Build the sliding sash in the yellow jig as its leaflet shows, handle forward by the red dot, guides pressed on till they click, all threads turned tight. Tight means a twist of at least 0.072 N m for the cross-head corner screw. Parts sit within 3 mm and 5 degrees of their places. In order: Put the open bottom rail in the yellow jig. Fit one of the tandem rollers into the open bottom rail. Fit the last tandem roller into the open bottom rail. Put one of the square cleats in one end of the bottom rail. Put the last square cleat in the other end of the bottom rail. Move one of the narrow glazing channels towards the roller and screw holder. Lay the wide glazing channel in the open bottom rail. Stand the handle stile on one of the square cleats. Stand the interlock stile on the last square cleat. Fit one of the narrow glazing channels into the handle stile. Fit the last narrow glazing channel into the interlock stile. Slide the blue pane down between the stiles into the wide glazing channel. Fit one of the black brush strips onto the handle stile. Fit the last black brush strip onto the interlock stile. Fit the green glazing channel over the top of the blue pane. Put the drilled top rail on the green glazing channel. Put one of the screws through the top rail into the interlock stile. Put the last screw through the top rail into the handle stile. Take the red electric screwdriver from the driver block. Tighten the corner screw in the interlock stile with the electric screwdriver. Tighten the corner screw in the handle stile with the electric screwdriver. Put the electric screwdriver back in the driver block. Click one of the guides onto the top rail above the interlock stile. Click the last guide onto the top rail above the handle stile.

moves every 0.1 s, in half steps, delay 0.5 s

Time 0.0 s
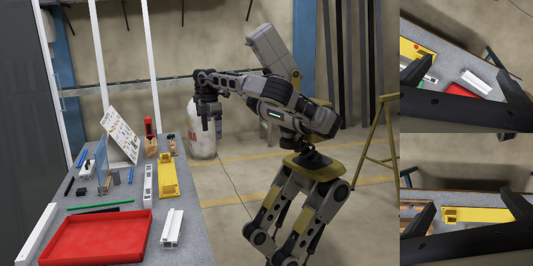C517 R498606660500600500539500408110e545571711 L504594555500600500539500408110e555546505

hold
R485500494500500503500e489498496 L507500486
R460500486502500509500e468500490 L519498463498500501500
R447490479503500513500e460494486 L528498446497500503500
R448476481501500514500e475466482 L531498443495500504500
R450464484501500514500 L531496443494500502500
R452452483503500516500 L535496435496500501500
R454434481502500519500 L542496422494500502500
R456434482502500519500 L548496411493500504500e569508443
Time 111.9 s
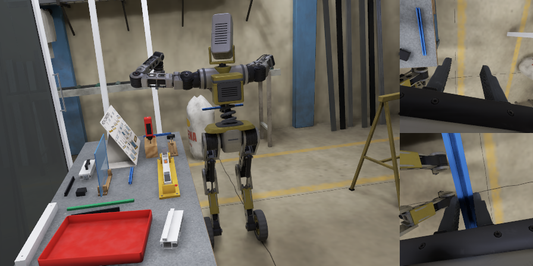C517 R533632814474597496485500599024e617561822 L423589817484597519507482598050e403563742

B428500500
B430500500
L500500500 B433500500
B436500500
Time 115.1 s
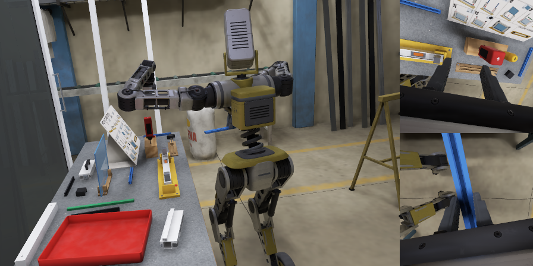C517 R528632696476597490463500593024e604561729 L421589674480597515484482597050e418563597

B513501580
R499500498 L499502498 B513501582
B514501584
B514501585
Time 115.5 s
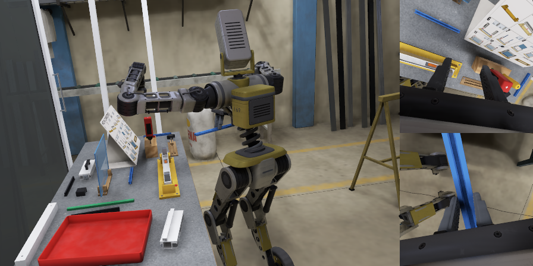C517 R511632695479597485444500583024e578561743 L410589650477597510464482592050e425563575

B514501584
B513501584
B513501583
B513501582
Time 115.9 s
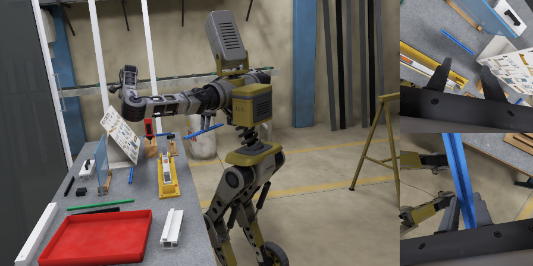C517 R492632689483597481426500567024e544561752 L405589621475597505443482580050e438563551

B513501579
B512501577
B512501574
B512501570
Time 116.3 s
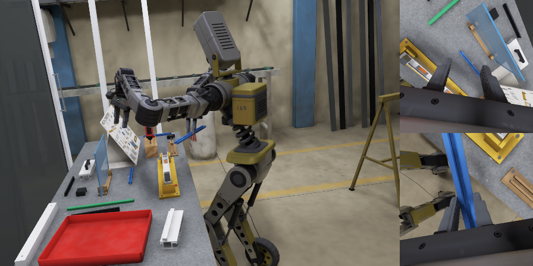C517 R474632678488597477411500546024e509561752 L408589590475597498424482563050e457563531

B511501566
B510501562
B509500557
B508500551
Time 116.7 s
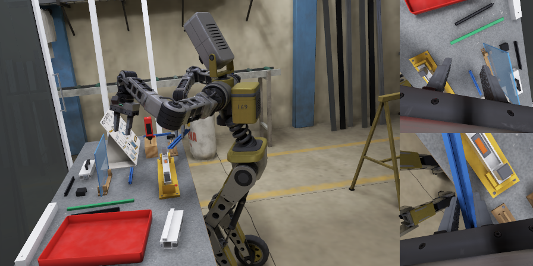C517 R461632664494597475403500523024e477561745 L417589563476597492412482543050e478563517

B507500546
B506500540
L498500501 B505500534
R500500503 B505500527
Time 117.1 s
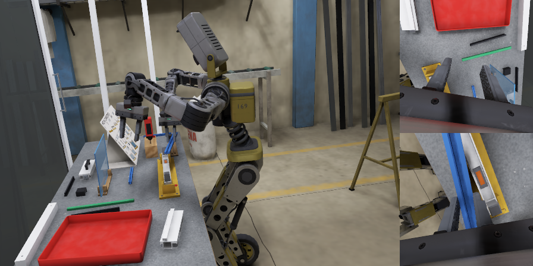C517 R452632650499597474400500504024e453561733 L429589543478597488405482525050e498563510

B504500520
B502500514
L498500501 B501500507
R501498502
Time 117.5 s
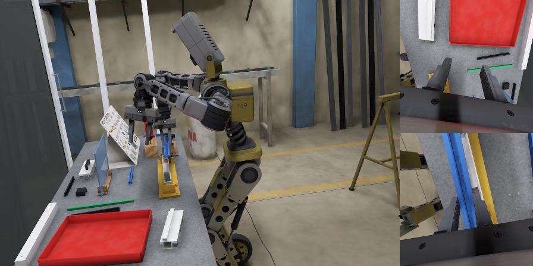C517 R448632640503597474400500490024e439561723 L439589531480597485402482512050e511563507

hold
hold
hold
hold
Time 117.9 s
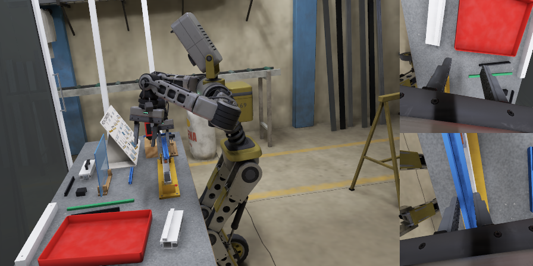C517 R447632636504597475401500485024e434561720 L444589526481597484402482507050e515563507

R499518483
R499540464500502500500
R502556452500504500500
R502560452
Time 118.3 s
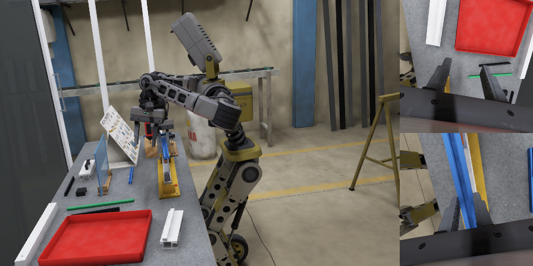C517 R447632637504597474401500485024e435561720 L444589526481597484402482507050e515563507

R500554469
R500542487
R500524497
R500506500500502500500
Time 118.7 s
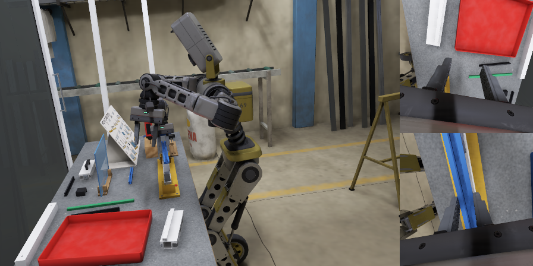C517 R447639630504597475401500486024e431566712 L444589526481597484402482507050e515563507

hold
hold
hold
hold
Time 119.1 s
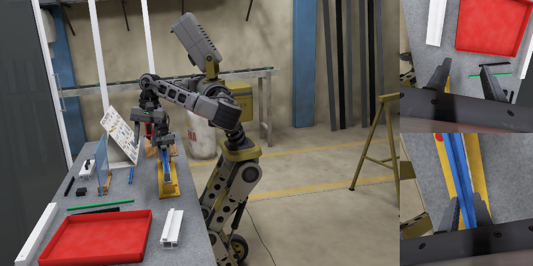C517 R447648626504597474401500486024e430572707 L444589526481597484402482507050e515563507

hold
R500500503
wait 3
R502506499497500500500
R503512497496500498500
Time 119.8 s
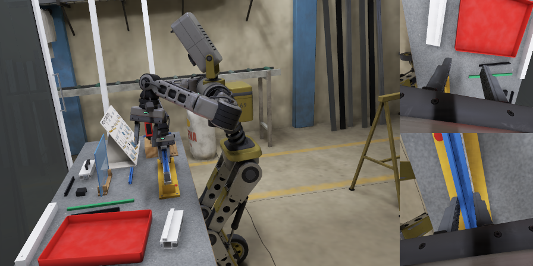C517 R447648626503597475401500487024e430572707 L444589526481597484402482507050e515563507

R502516499
R500516500
R500510500
hold
hold
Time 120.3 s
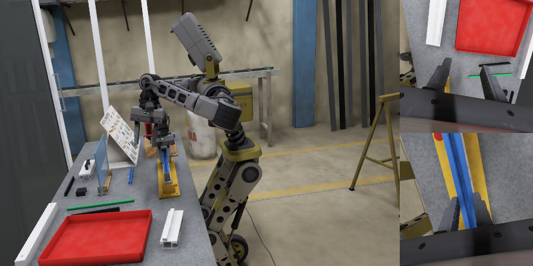C517 R447649626504596473401500487024e430573707 L444589526481597484402482507050e515563507

R500500500500500500513
hold
hold
hold
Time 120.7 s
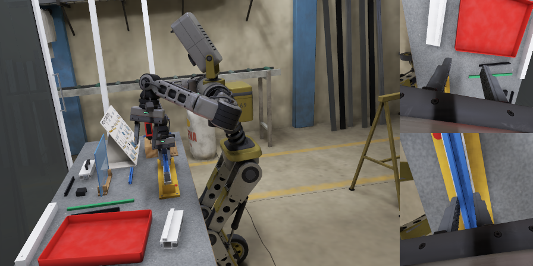C517 R447652626504596473401501487024e430574707 L444589526481597484402482507050e515563507

hold
hold
R500476500e498476501
R499450506
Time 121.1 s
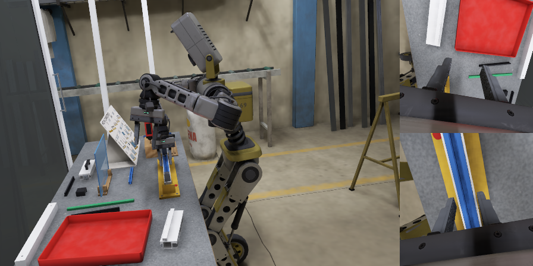C517 R447652626504596473401501487037e430575707 L444589526481597484402482507050e515563507

R493438526503502503500
R487438550505502503500
R479444572508504504500
R475450586509504505500
R474452591511506507500
R475452593511506507500
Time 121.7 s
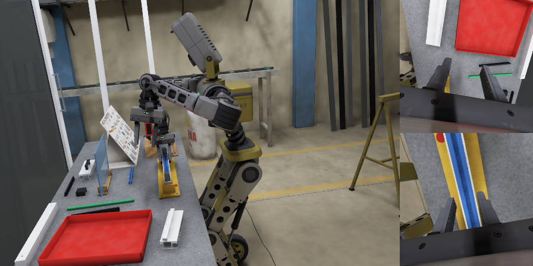C517 R446643628503596473401500488037e431568710 L444589526481597484402482507050e515563507

R474454591511504507500e555468576
R473454593511504507500
R474452594511506507500
R474452594511506507500
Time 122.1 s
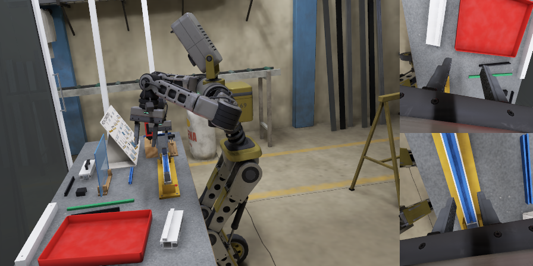C517 R441631646498598479400496491037e438560727 L444589526481597484402482507050e515563507

R473452593512506505500
R473454593512506505500
R471452594511506507500
R472452595511506507500
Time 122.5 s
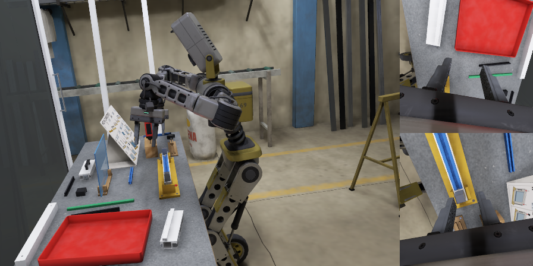C517 R436621666493599486400492495037e452555744 L444589526481597484402482507050e515563507

R472452595511506507500
R471452594511506507500
R472452595512506505500
R474452594512506505500
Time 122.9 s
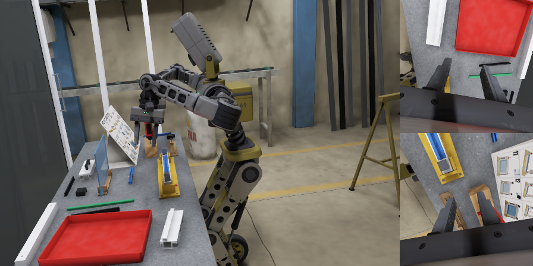C517 R430610686487599494401487498037e466557755 L444589526481597484402482507050e515563507

R474454591511506507500
R475456586511506507500
R479464569509504505500
R484476547508502504500
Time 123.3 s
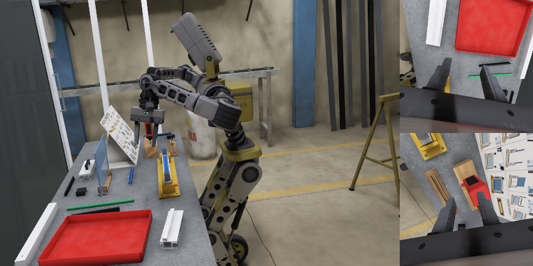C517 R425600706483598502402483501037e477561761 L444589526481597484402482507050e515563507

R492488525
hold
hold
hold
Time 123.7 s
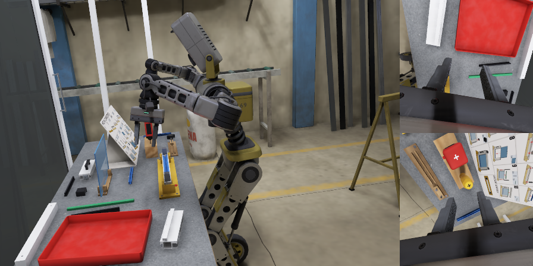C517 R420591724479597509402478503037e483563763 L444589526481597484402482507050e515563507

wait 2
B500500496
B500500489
B500500482
B499500474
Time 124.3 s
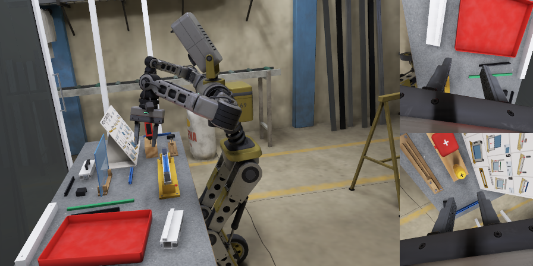C517 R419589727478597511403477504037e483563763 L444589526481597484402482507050e515563507

R501500502 L498500501 B499500467
B499500460
B500500454
R500498500500502500500 B500500447
B499500441
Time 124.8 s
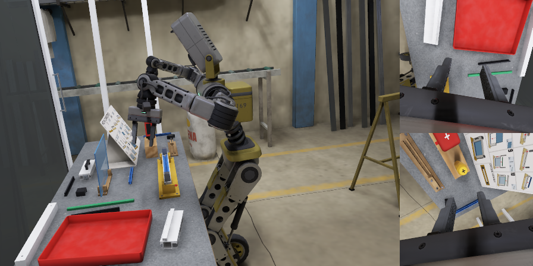C517 R422589731478597512403477507037e490563765 L439589529480597484402482510050e509563507

R501500502 B499500436
B499500432
L498500501 B499500428
B498500424
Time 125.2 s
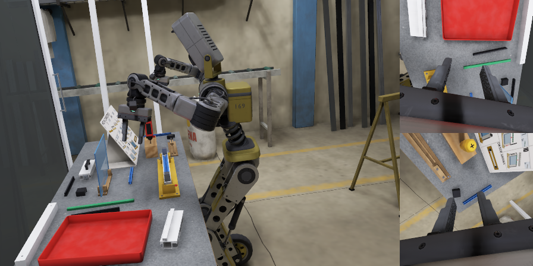C517 R436589743480597515405477520037e508563768 L426589541478597487404482523050e491562511

B498500421
B499500419
B499500417
B499500416
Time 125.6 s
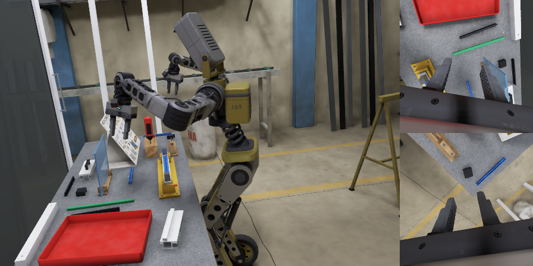C517 R459589758483597519411477539037e535563768 L409589562476597492411482541050e466562520

B499500416
B499500417
R500500500 B498500419
B498500421
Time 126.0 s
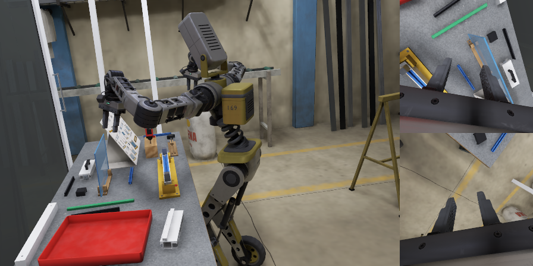C517 R490589770488597522423477559037e567563761 L395589591475597497423482561050e439562537

B499501423
B499501426
B499500430
B499500435
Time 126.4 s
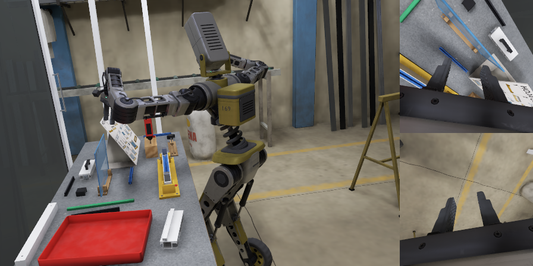C517 R525589774494597524440477577037e597563746 L388589625475597504441482579050e417562561

B499500440
B499500446
B499500452
R498500501 B500500458
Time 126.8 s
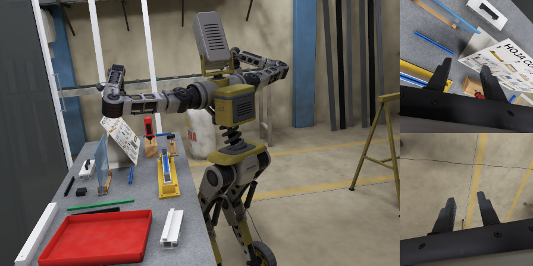C517 R557589769500597525459477588037e620563726 L389589656477597509461482590050e403562587

L499500498 B500500465
B500500472
B499500479
B500500487
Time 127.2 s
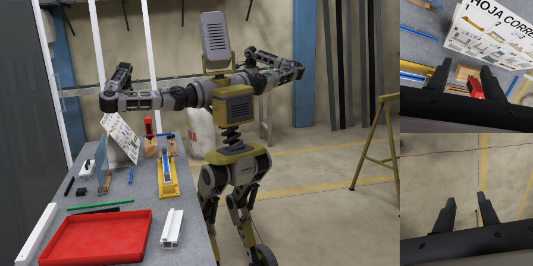C517 R580589761504597524475477594037e634563708 L395589679479597513477482596050e397562607

R497500500 L500500497 B500500494
hold
R498500501500498500500
hold
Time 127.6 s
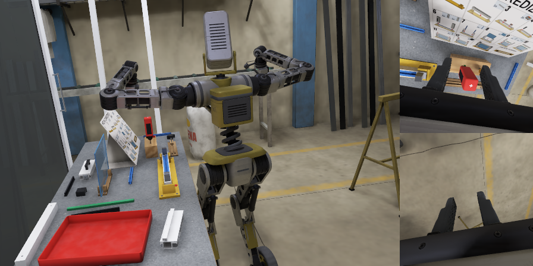C517 R592589755507597524485477596037e640563699 L400589692480597515487482597050e395562619

hold
hold
L480500488500492497488
L457500473501482494500
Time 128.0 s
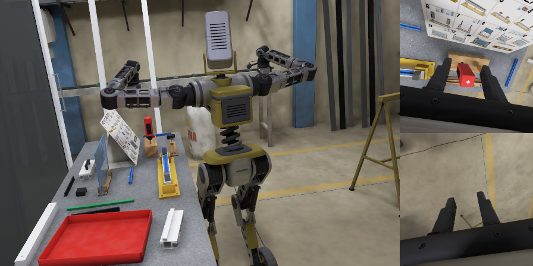C517 R593589754507597524487477596037e640563698 L401589693480597516489482598050e394563620

L439500460502474493500
L426500454501468492500
L421502451501466492500
L420502450501466492500
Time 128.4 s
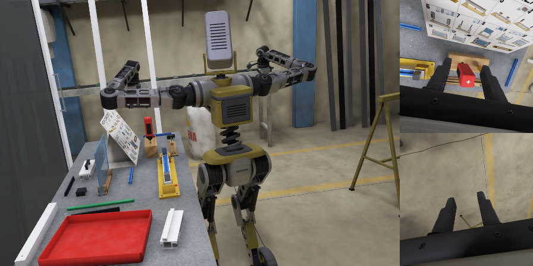C517 R594589754507597524486477596037e640563698 L399589692481597516486482597041e395563619

L420500450501464492500
L421500451501464492500
L421500451501466492500
L421500451501466492500
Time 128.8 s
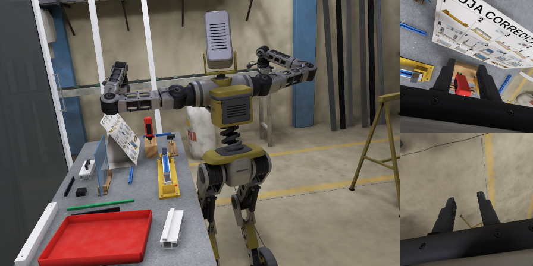C517 R593589754507597524486477596037e640563697 L384589683484598513464482592038e396568612

L421500451502466490500
L422504453501466492500
L429510458501464492500
L438520463502464493500
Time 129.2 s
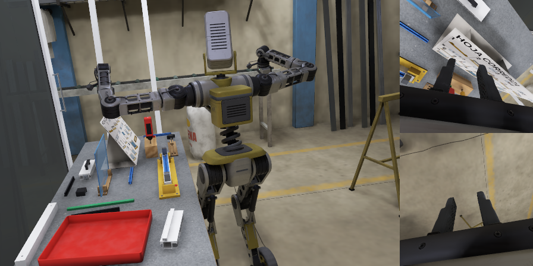C517 R593589754507597524486477596037e640563697 L367589672488599510440485579038e397570609

L449534469503466495500
L458546477505466493500
L472560484506466495500
Re501500502 L482574491506466495500e506522482
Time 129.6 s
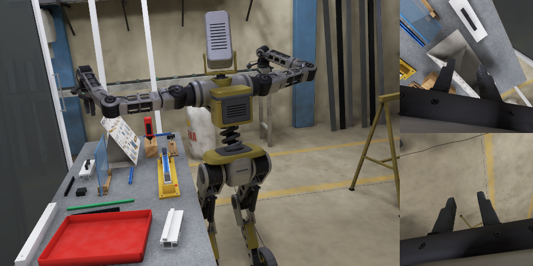C517 R593589754507597524486477596037e640563697 L350591662494599509421490560038e396569610

L493584498506466495500
L497590503509464495500
L501594502509464495500
L500592500509466495500
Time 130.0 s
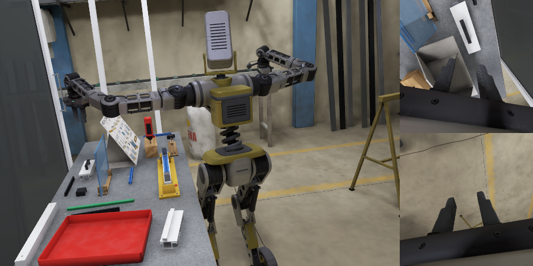C517 R593589754507597524486477596037e640563697 L341600657497599511407493537038e397570609

L498588501508468494500
L500582503506470495500e505514496
L501566502506476498500e503512495
L501546502506482498500e502504496
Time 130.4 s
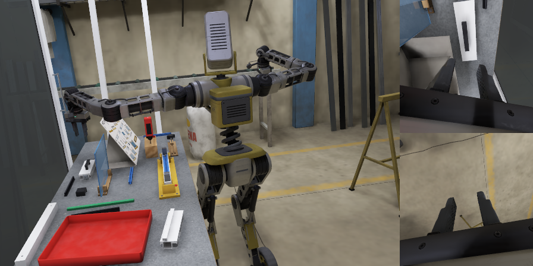C517 R593589754507597524486477596037e640563698 L340620656497599516401495511038e398575604

L500524497
L498506501
hold
hold
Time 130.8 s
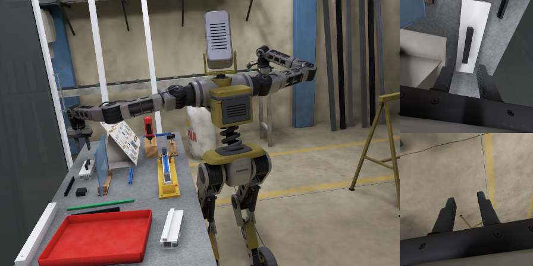C517 R593589754507597524486477596037e641563697 L340637657497598520401499489038e399577603

L500520503501500502500
L498540507
L498548507e490482519
L498546507e489480525
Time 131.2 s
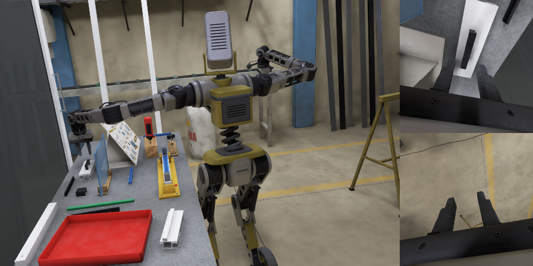C517 R593589754507597524486477596037e640563697 L340641657497598521401500485038e399577603

L498544504e490486526
L498538504
L498524501
hold
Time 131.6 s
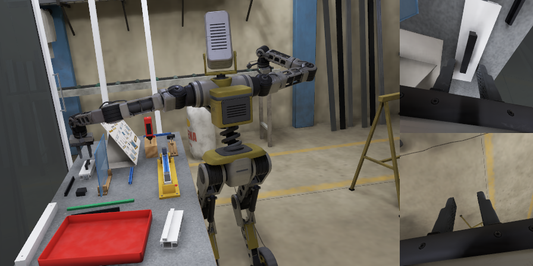C517 R593589754507597524486477596037e640563697 L340647658496598521401500485038e398575605

hold
L500498500500498500462
hold
hold
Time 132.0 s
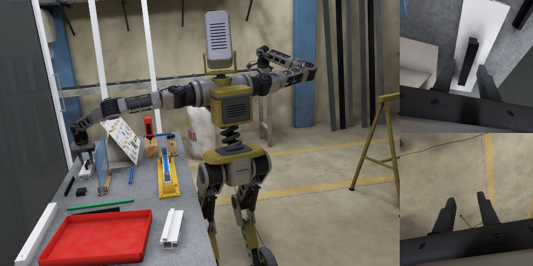C517 R593589754507597524486477596037e641563697 L339655659496598521401500485038e396573610

hold
hold
hold
L500476500
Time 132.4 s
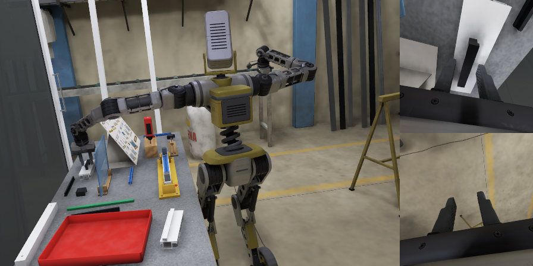C517 R593589754507597524486477596037e641563697 L339655659496598521401500484014e396573610

L501450502
L505428509
L508414519
L511406530
L514402535
L516400539
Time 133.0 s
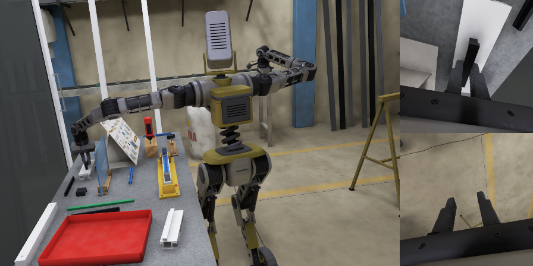C517 R593589754507597524486477596037e640563697 L339652659496598521401500484013e397573607

L516400541
L515400540
L515400537499496498500
L515402537497492500500
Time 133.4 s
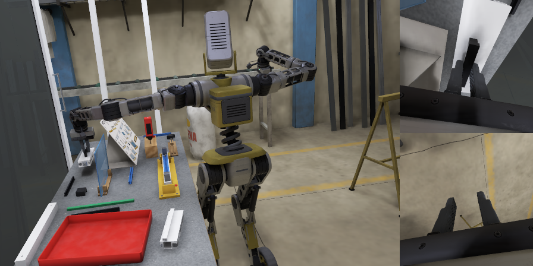C517 R593589754507597524486477596037e641563697 L341633663496598521401499484013e398573605

L516402539496488498500
L516400539493484498500
L515400537492480496500
L514402535490474498500
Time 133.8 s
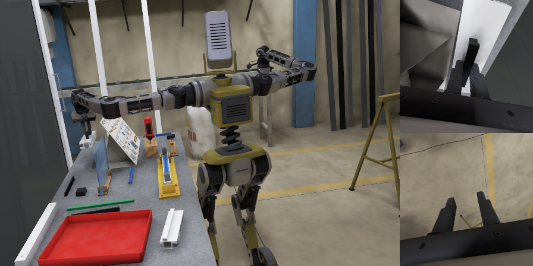C517 R593589754507597524486477596037e640563697 L345611671496598521401500484013e396570610

L518404534489472496500
L533418537489472496500e508442563
L549436540489472496500e516436541
L555460532492474496500e514448517
